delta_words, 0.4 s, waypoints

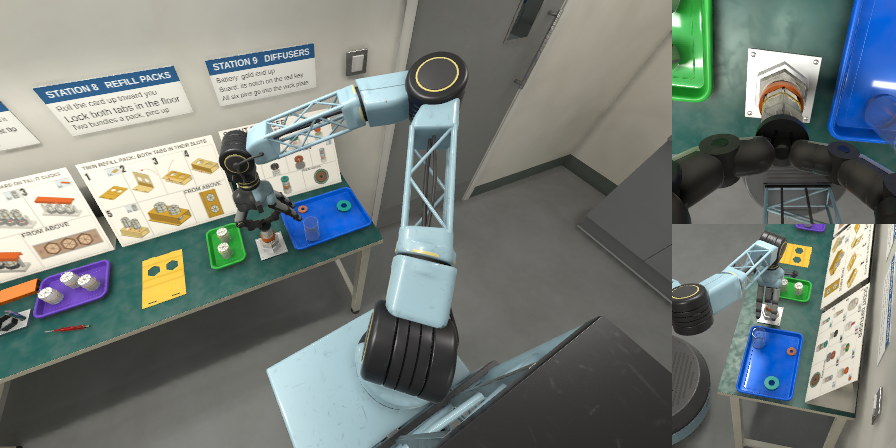R -229 701 553, 3 100 1, 89 -3 45, 9, tips 0 -19 157, 30 106 171, 0 14 160, -30 106 171. Camera 844, 0 79 62, 100 0 0

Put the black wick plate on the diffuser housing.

R left 3 down 8 away 7 ccw 1 close 9t500501499i500501499m500497498r500500500
